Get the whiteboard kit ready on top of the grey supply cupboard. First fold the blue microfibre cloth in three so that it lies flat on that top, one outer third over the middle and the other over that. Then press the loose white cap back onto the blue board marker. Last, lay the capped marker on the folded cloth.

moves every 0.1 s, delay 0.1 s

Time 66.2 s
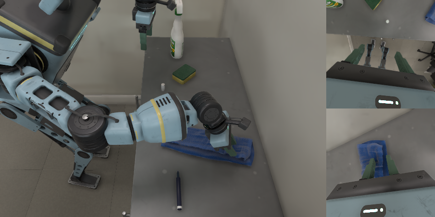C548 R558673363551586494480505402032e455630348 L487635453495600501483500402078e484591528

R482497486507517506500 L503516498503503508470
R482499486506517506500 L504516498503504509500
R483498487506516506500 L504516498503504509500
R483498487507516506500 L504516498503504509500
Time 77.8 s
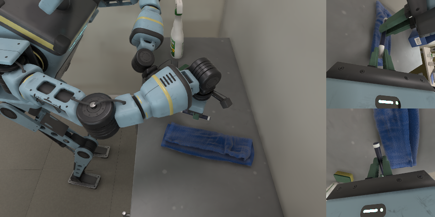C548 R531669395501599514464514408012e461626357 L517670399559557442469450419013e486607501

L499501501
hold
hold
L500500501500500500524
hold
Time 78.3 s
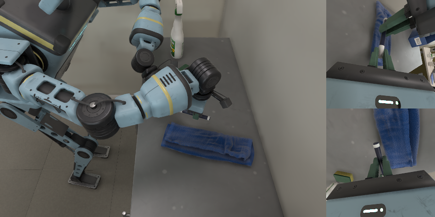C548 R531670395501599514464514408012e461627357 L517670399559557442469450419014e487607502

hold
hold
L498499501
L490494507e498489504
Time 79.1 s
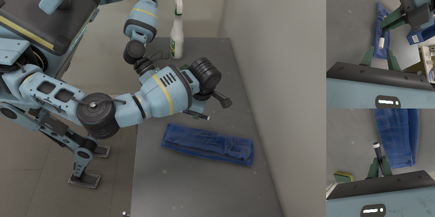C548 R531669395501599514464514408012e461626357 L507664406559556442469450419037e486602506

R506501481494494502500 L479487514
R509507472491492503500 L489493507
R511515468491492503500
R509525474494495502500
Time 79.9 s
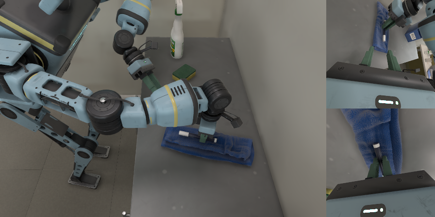C548 R537684379495600501475500403012e464630363 L499659411559557442469450419037e485596511

hold
hold
hold
R500500500500500500520
hold
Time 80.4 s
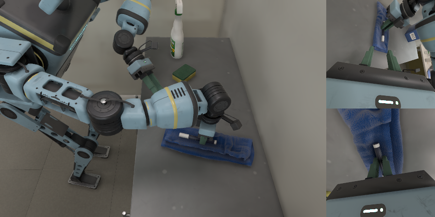C548 R537685379496600501475500403012e464631363 L499659411559557442469450419037e485596511

hold
hold
hold
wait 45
R500494500
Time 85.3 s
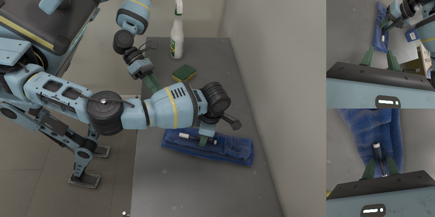C548 R537685379496600501475500403032e464631363 L499659411559557442469450419037e485596511

R500482500
R497469500500500500528
R492459501
R486455503
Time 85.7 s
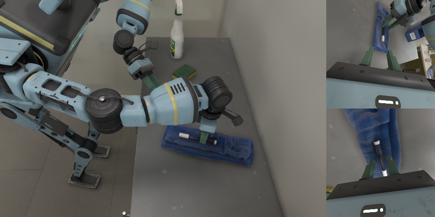C548 R537677379496600501475500403039e464627362 L499659411559557442469450419037e485596511

R479456504
R478463503
R483473502
R490484502
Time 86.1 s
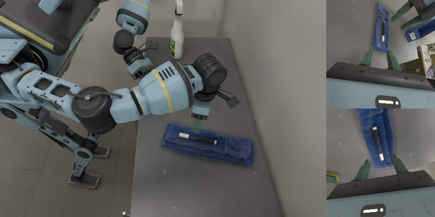C548 R529659380496600501476500403060e459619355 L499659411559557442469450419037e485596511

R496493501
hold
hold
hold
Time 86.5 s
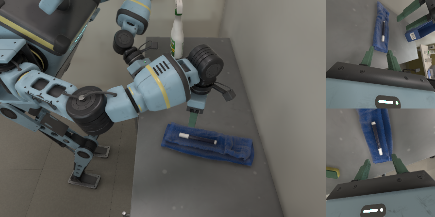C548 R526655380496600501475500403060e458618354 L499659411559557442469450419037e485596511

hold
hold
hold
hold
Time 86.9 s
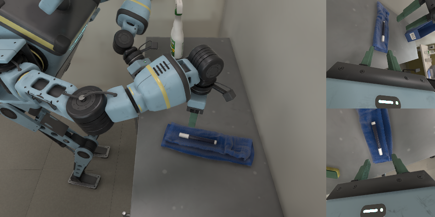C548 R526655380495600501476500403060e458618354 L499659411559557442469450419037e485596511

hold
hold
hold
hold
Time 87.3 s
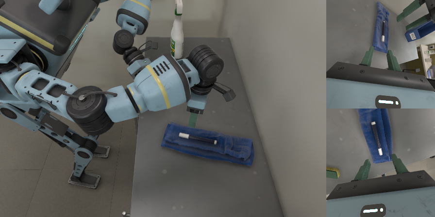C548 R526655380495600501476500403060e458618354 L499659411559557442469450419037e485596511

done
